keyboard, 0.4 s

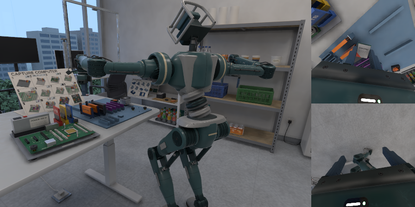R 600 246 1425, -1 100 1, 80 1 -60, 110. L -443 269 1115, 0 100 0, -8 0 100, 36. Base. Camera 413, 1 28 96, 100 -3 0

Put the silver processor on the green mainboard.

L> x36 B -12 34 9.8
